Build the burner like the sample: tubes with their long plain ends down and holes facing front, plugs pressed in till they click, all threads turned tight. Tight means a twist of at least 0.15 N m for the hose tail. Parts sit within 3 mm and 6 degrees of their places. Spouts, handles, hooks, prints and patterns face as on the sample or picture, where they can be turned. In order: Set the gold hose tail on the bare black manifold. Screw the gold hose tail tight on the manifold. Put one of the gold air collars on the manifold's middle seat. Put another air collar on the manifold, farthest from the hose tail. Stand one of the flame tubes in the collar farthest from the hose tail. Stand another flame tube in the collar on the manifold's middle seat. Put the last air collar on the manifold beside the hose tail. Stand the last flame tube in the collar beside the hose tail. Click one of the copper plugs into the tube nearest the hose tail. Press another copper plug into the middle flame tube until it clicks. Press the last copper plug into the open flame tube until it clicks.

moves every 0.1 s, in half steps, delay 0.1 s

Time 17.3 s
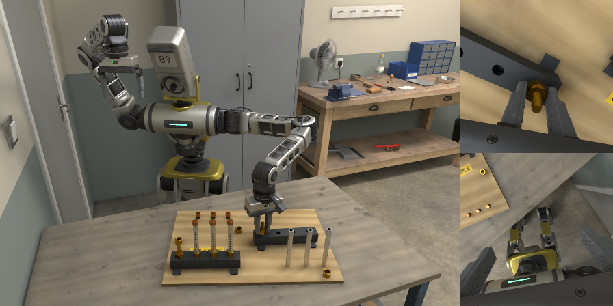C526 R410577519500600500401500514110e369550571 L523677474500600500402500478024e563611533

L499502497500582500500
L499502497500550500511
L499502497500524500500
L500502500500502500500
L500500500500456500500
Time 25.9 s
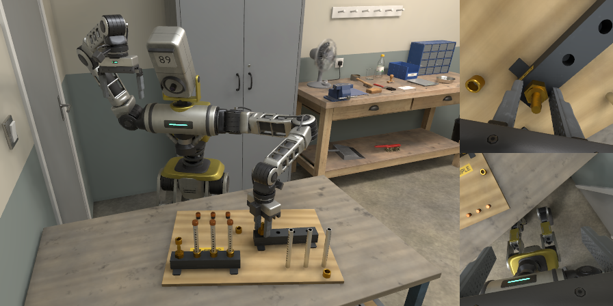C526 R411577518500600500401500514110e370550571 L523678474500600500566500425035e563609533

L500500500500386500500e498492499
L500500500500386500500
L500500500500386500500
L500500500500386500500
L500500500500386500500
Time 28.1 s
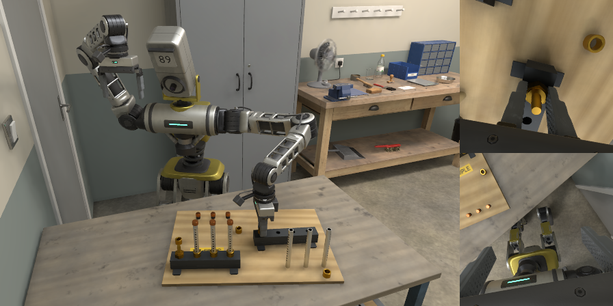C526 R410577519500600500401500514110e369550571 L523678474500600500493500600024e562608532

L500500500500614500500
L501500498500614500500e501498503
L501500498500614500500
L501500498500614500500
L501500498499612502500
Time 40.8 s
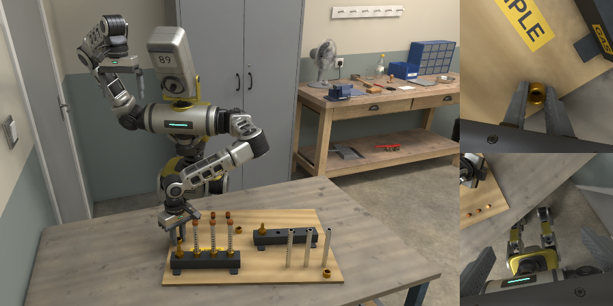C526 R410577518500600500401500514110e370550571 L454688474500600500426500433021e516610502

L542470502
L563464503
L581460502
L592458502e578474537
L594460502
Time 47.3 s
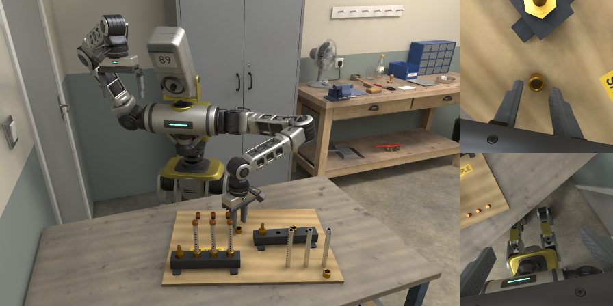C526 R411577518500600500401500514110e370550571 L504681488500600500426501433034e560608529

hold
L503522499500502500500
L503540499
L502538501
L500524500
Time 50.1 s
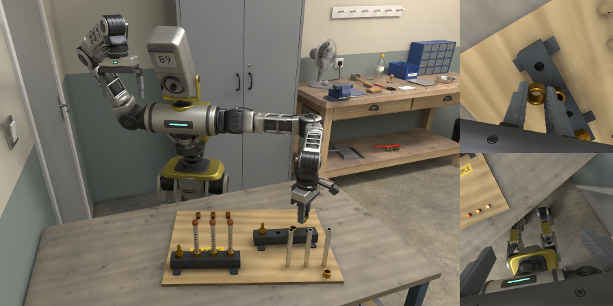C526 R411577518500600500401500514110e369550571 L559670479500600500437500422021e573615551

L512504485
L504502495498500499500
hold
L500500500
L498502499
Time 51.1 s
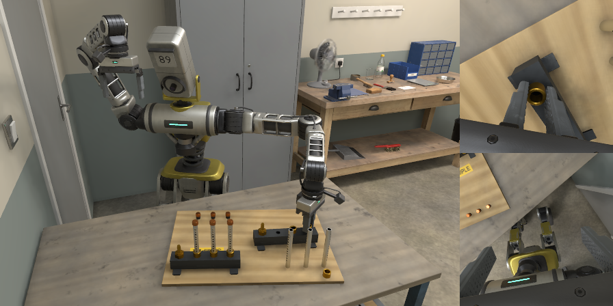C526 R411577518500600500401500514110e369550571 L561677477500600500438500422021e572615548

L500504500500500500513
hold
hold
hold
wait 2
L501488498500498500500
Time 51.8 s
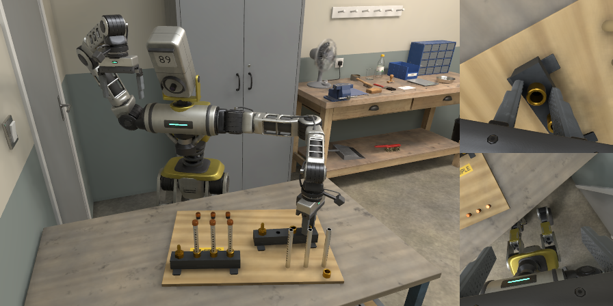C526 R411577518500600500401500514110e369550571 L561678477500600500438500422034e572615548

L502474494498494499500
L505452483497488497500e494482489
L507434471496484494494e490474481
L509422454496480494500
L513422445497478492500
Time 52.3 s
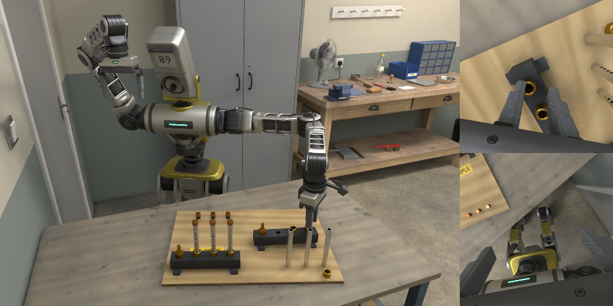C526 R410577519500600500401500514110e370550571 L562667472503600498446500416028e571612546

L515428433495478491500
L518436426495478491500
L519452424497478492500
L518470427498480493500
L513490445498486493500
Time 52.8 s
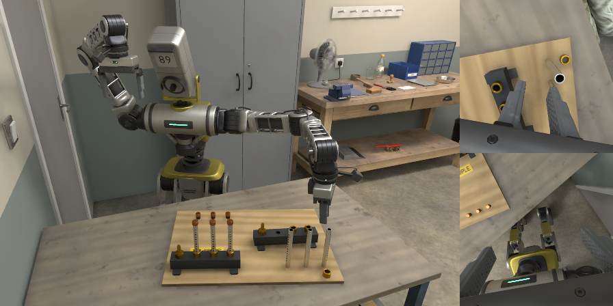C526 R410577519500600500401500514110e370550571 L567650454510599496464500407028e560603530

L509502465498492495500
L506506485
hold
hold
hold
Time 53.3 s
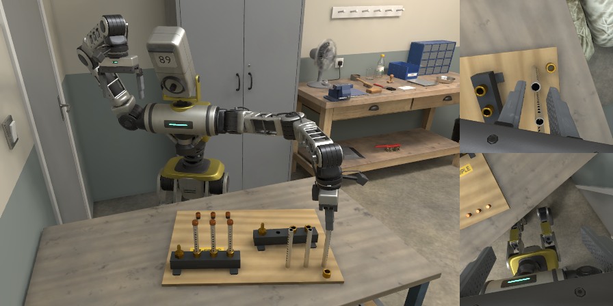C526 R411577518500600500401500514110e370550571 L568650448513599496469500405028e552603521

L503518499
L503536499
L502546501
L500542500
L500530500
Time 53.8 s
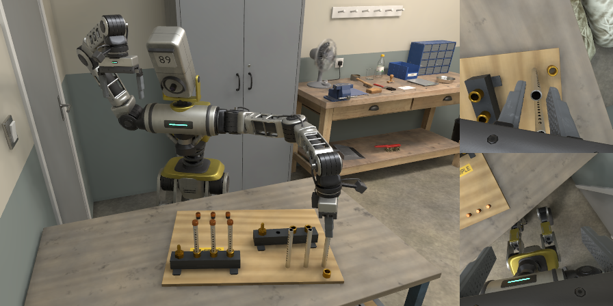C526 R411577518500600500401500514110e370550571 L569657448513599496469500405028e553605522

L500518500
hold
hold
L500500500500500500472
hold
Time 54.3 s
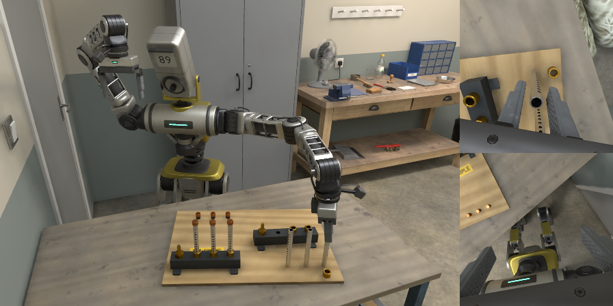C526 R410577518500600500401500514110e370550571 L569661448513599496469500405028e553607522

hold
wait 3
L500488500
L500474500
L500456500
L499446504500504500500
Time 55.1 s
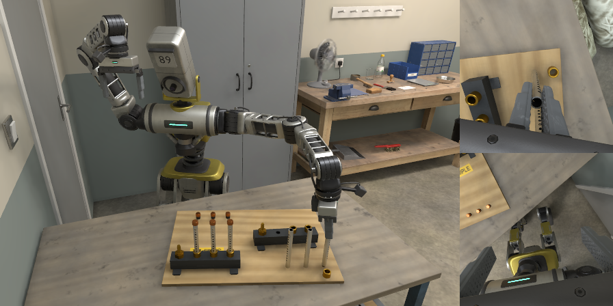C526 R411577518500600500401500514110e370550571 L569658448513599496469500405013e553606522

L493444523500524500500e521472530
L488448547500546500500
L482460574500562500500
L477472592500570500500
L476484594502570501500
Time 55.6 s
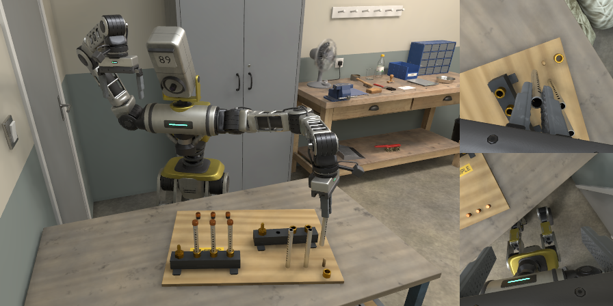C526 R410577518500600500401500514110e370550571 L566645457512599492443500418013e561601533

L477492586502564501500
L484498563502546501500
L491504539502528501500
L495504517502514501500
hold
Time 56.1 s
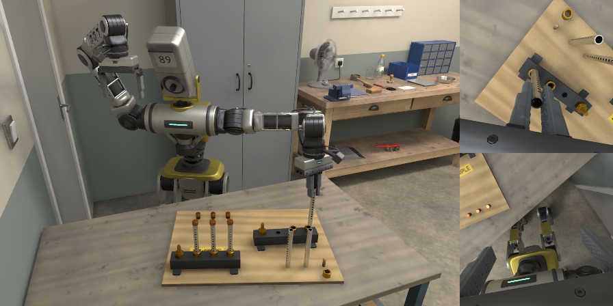C526 R411577519500600500401500514110e370550571 L562643476507599487411500454013e572610550

hold
hold
L500510500500502500500
L500522500
L500528500
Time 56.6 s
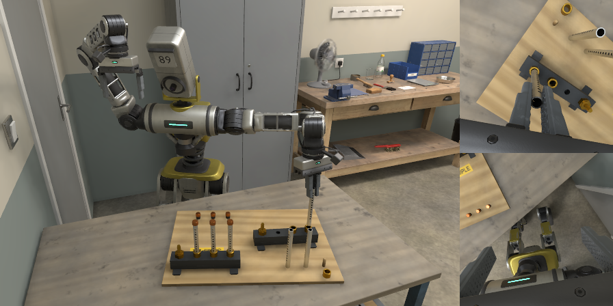C526 R410577518500600500401500514110e370550571 L561645476506599487410500457013e572610551

L500528500
L500524500
L500518500
L500514500
L500512500
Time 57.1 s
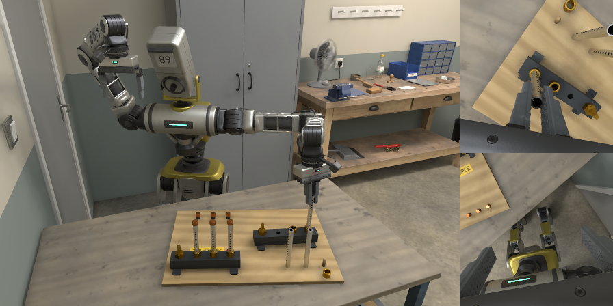C526 R411577518500600500401500514110e370550571 L561651476506599488410500457013e573612552

hold
L500502500
hold
hold
L500512500
L500522500
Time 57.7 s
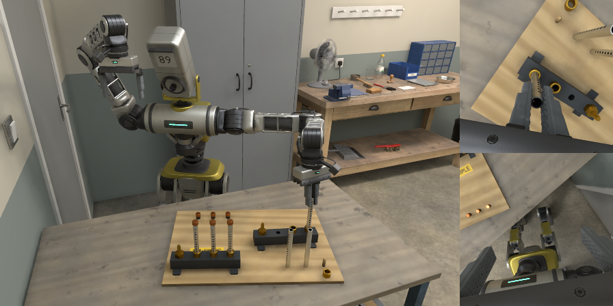C526 R410577518500600500401500514110e370550571 L561652476506599488410500457013e573612552

L500522500
L500514500
hold
L500500500500500500515
hold
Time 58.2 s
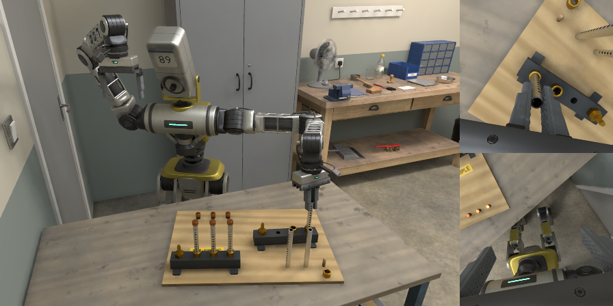C526 R410577519500600500401500514110e370550571 L561656476506599487410500457013e573613553

hold
hold
hold
hold
L502492490
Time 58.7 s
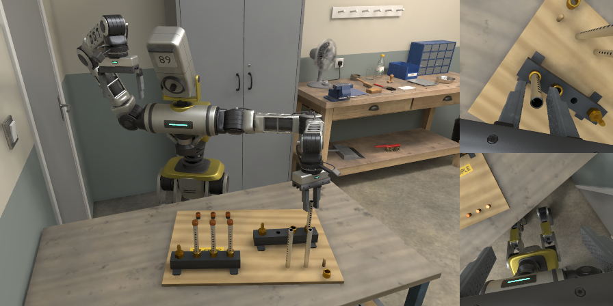C526 R410577518500600500401500514110e370550571 L561656476506599488410500457028e573613553

L504484478
L506478451
L506476425504496501500e464450432
L500480412507482505500
L491482413510470506500
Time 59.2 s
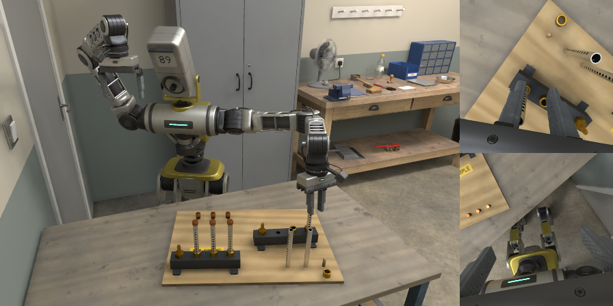C526 R411577519500600500401500514110e370550571 L563651464505599490411500455028e569607544

L474492423512468507500
L463498436510470506500
L465502458509478506500
L474504479505486504500
L486502492
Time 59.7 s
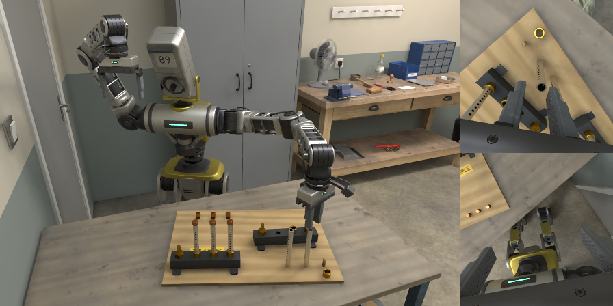C526 R410577518500600500401500514110e370550571 L555650448501600500425501434028e550601521

hold
hold
hold
hold
L502518501
L502536501
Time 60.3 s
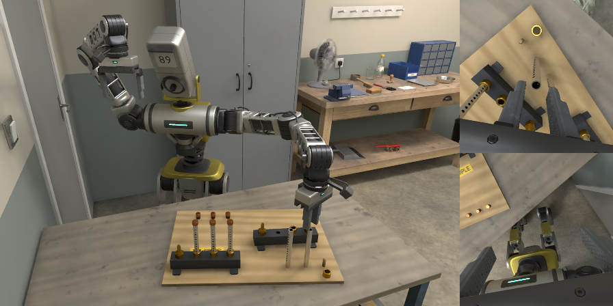C526 R410577518500600500401500514110e370550571 L554650447500600500426500433028e549601519

L502546501
L500542500
L500530500
L500516500
L500506500
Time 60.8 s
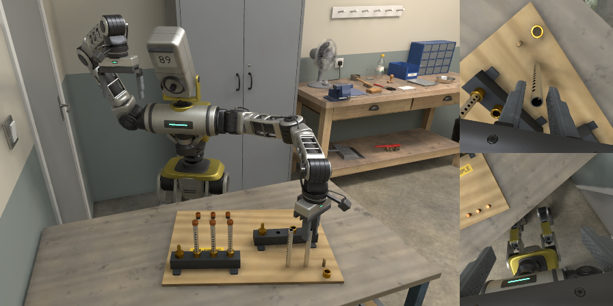C526 R411577518500600500401500514110e370550571 L555660448500600500426500433028e551605520

hold
L500500500500500500472
hold
hold
hold
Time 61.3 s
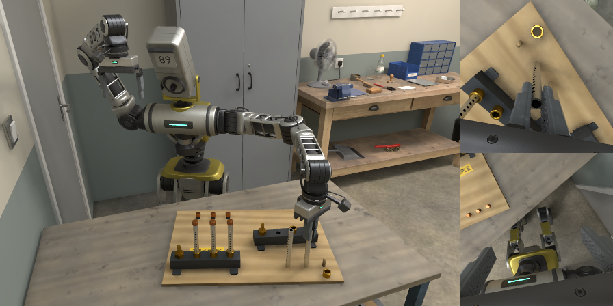C526 R410577518500600500401500514110e370550571 L555661448500600500426500433013e551606520

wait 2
L500488500
L500474500
L500456500
L499446502500494500500
L499446508500470500500
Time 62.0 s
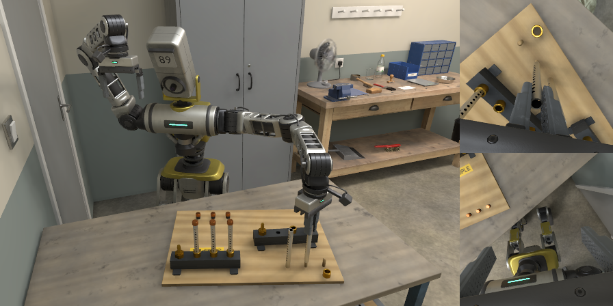C526 R411577518500600500401500514110e370550571 L555654448500600500426500433013e550604519

L496456520500442500500
L492462536500422500500
L489466549500412500500e539480548
L488472558500406500500e543484555
L487480561500404500500e542494557
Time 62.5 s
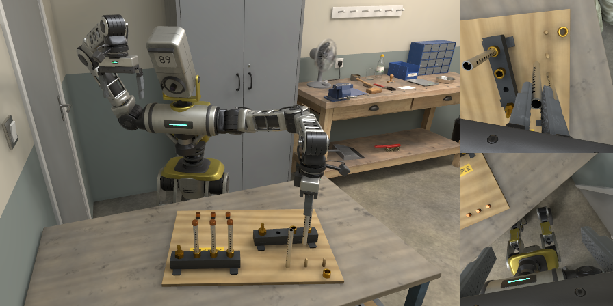C526 R411577518500600500401500514110e370550571 L553643456501600500478500402013e555599526

L489488562500404500500
L489494562499406502500
L488502558499410502500
L489510551502420501500
L492512536502442501500
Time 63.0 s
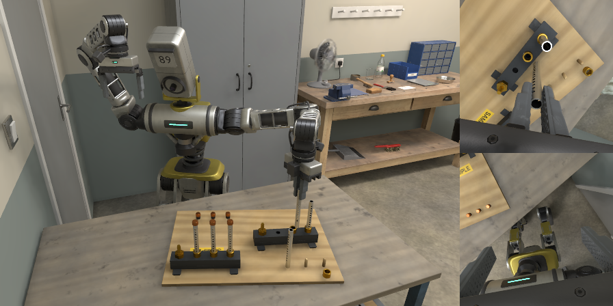C526 R411577519500600500401500514110e369550571 L550642472500600499559499419013e566600540

L495510519502464501500
L497504507500482500500
L499502502
hold
hold
L500510500
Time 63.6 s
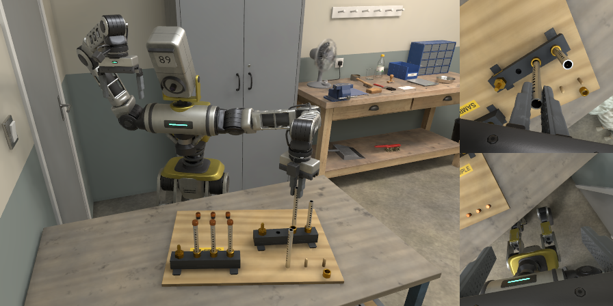C526 R411577518500600500401500514110e370550571 L549643476500600500576499435013e568603544

L500522500502500501500
L500528500
L500528500
L500524500
L500518500
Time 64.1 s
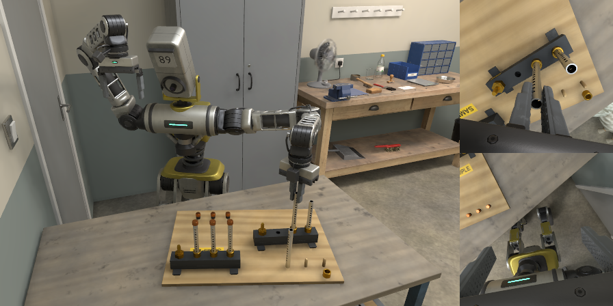C526 R411577518500600500401500514110e370550571 L549649476500600501576500435013e569605544

L500514500
L500512500
hold
hold
hold
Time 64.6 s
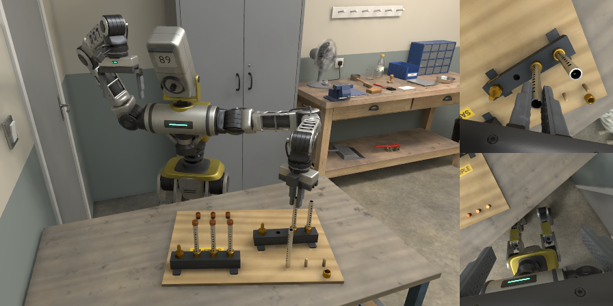C526 R411577518500600500401500514110e370550571 L549652476500600500576500435013e569606544

L500512500
L500522500
L500522500
L500514500e501500503
Le499494502
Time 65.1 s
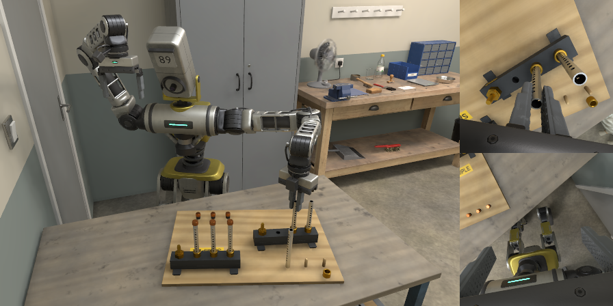C526 R411577518500600500401500514110e370550571 L549656476500600501576500435013e569607545

L500502500500500500515
hold
hold
hold
hold
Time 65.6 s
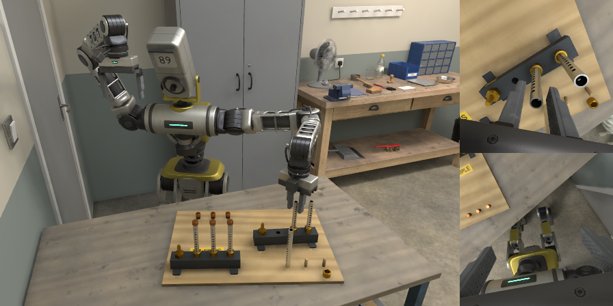C526 R411577518500600500401500514110e370550571 L549657476500600501576500435028e569606545

hold
L500486500500510500500
L502470501503522499500
L504442495505542493500
L510428487506558490506
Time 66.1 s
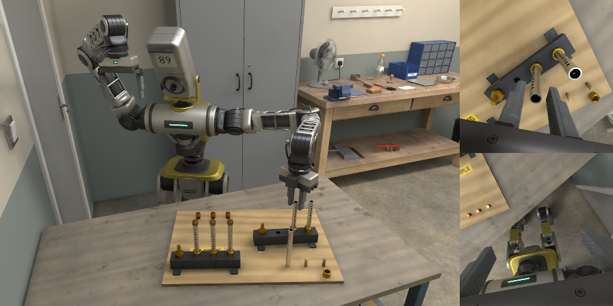C526 R411577519500600500401500514110e370550571 L549652476501600502568501427028e569605544

L521446463507572488500
L534482440505578487500
L538530429504582484500
L538566429502582484500e475504460
L536586435500582485500e483514467
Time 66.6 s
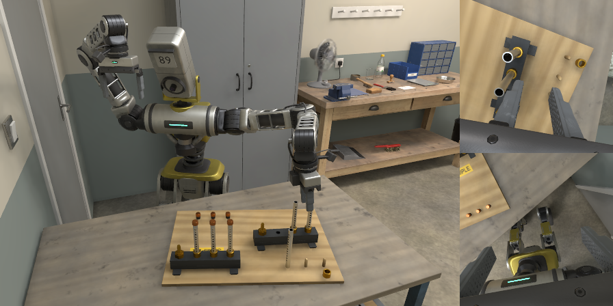C526 R410577518500600500401500514110e370550571 L556647463515599501507500400034e562599534

L534590436497582486500
L531594437493584484500
L529592436491582486500
L529584438489576489500
L525570441490568492500
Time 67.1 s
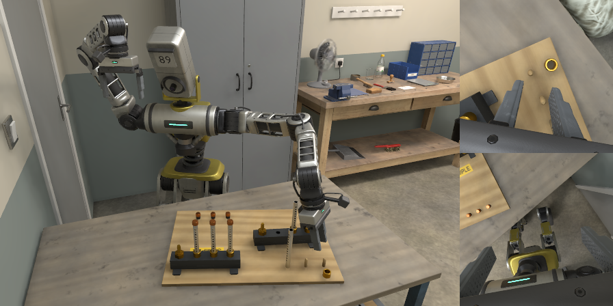C526 R411577518500600500401500514110e369550571 L565671446522596483437501422034e558606527

L519548456492550493500
L512528470493532495500
L507510483496516499500
hold
hold
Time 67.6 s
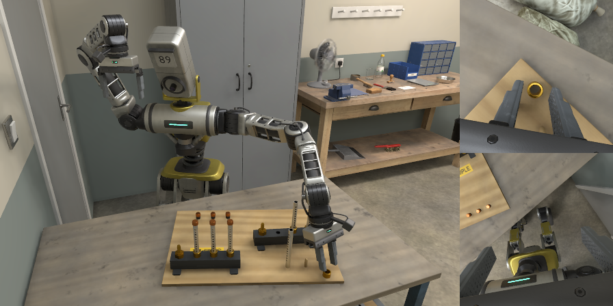C526 R411577518500600500401500514110e369550571 L568680437518594472415501447034e556613524

hold
hold
L499522502
L499542502497500501500
L499540502
L499526502
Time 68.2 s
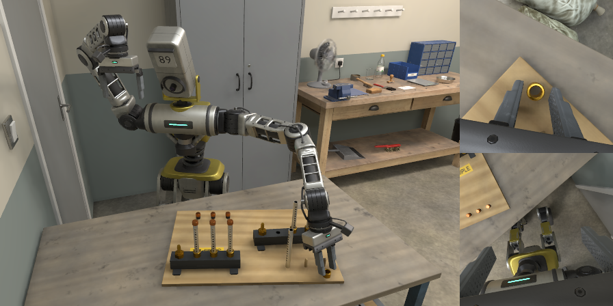C526 R410577518500600500401500514110e370550571 L568685438518594471415500447034e556614523

hold
L500504500
hold
L500500500500500500466
hold
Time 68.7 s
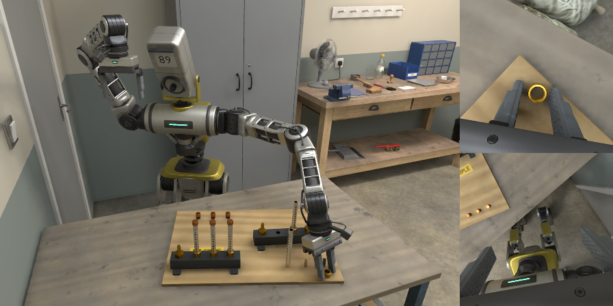C526 R411577518500600500401500514110e370550571 L568687438518594470415499447029e556616523

hold
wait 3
L500488500500498500500
L500472500500494500500
L495448502500490500500
L488428508500486500500e505460510
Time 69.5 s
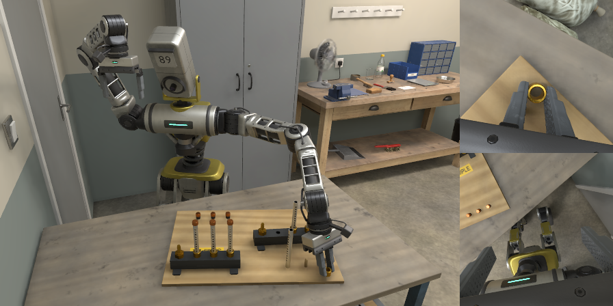C526 R411577518500600500401500514110e370550571 L568685438519594471416499445021e556615524

L481416516500482500500e508456514
L471412525500480500500
L457418533500480500500
L448426540502482501500
L440442549502480501500
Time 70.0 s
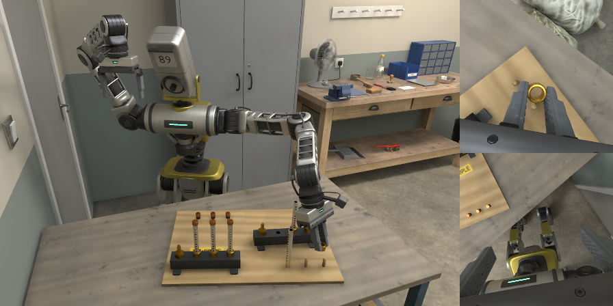C526 R411577518500600500401500514110e369550571 L561664443523594473426499433021e559605529

L432460557500480500500
L431482566501480498500
L434504571502480501500
L441530574502480501500
L453548572502482501500
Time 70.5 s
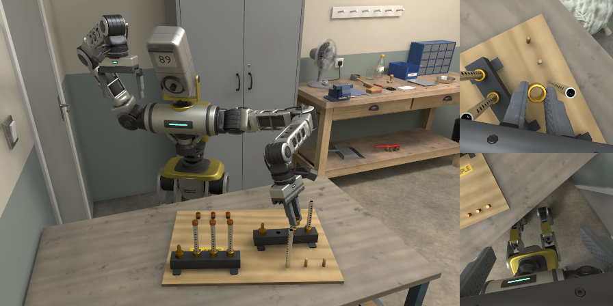C526 R410577518500600500401500514110e369550571 L545655459528594478439500421021e563601535

L468560565502482501500
L481562553500484500500
L492550538500488500500
L496532522502492501500
L498516510
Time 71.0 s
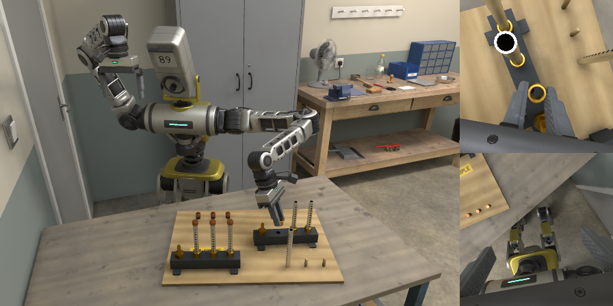C526 R411577518500600500401500514110e369550571 L537669474531593483452500412021e566606538

hold
hold
hold
L501518498
L501536498499500502500e503518499
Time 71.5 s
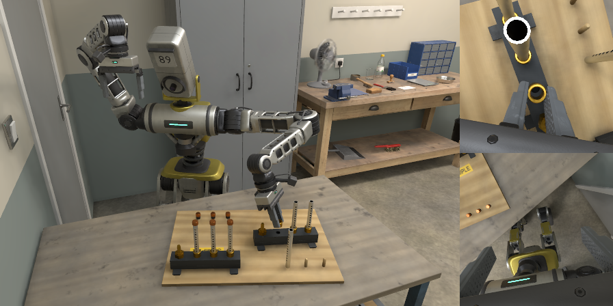C526 R410577518500600500401500514110e369550571 L537671475531594484453500412021e566607538

L500536500e503522499
L500524500e504516501
hold
L500502500500500500513
hold
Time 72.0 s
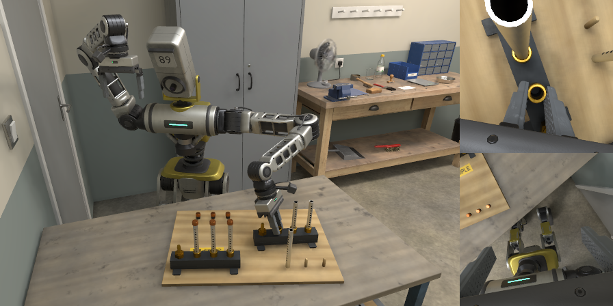C526 R411577518500600500401500514110e370550571 L537677475530594484453500412024e566610537

hold
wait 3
L498490499501498503500
L500474496502494505500
L501452486505488510500
L503436475508484514494
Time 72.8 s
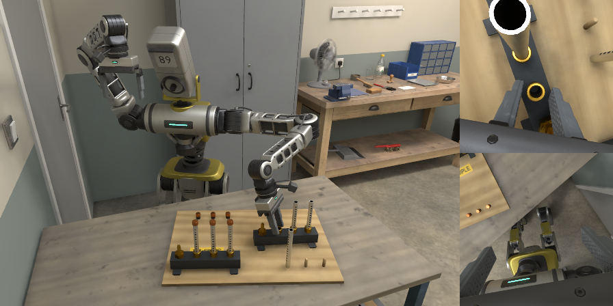C526 R410577518500600500401500514110e370550571 L537675475529595485455499411034e566610538

L505426459508482518500
L508426447507480520500
L508430436507478520500
L510438431506478522500
L511454427505478519500
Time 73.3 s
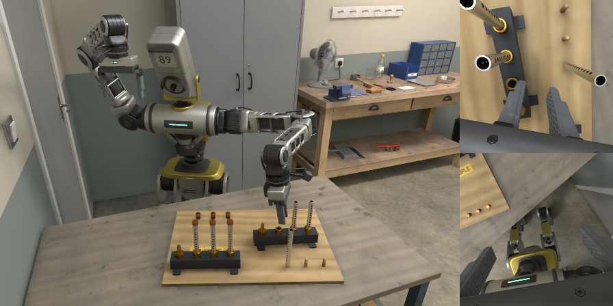C526 R411577519500600500401500514110e370550571 L538656463515599495471500404028e561604531

L512470430504480517500
L508490445501486513500
L507504466499492508500
L506506485
hold
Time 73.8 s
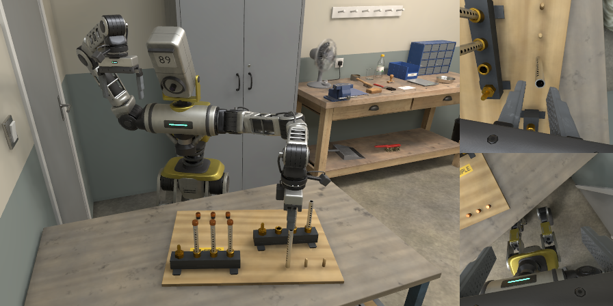C526 R410577518500600500401500514110e370550571 L540650448500600500485500401028e549602519

L501500498
hold
hold
L502518501
L503536499502498501500
L503546499e501510498
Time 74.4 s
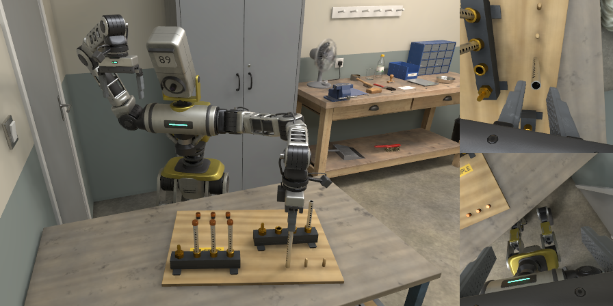C526 R410577519500600500401500514110e370550571 L541651447500600499486499401028e549603519

L500542500
L497528501
L500516500
L500508500
hold
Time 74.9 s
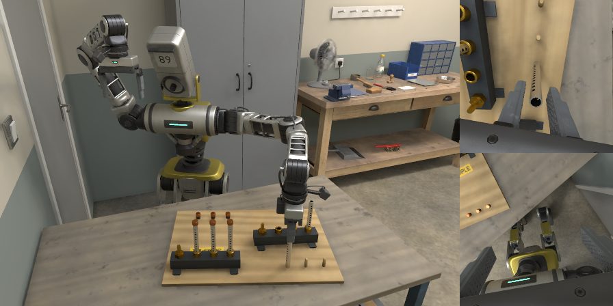C526 R411577518500600500401500514110e369550571 L541660447500600500487500401028e549605519

hold
L502500501500500500472
hold
hold
hold
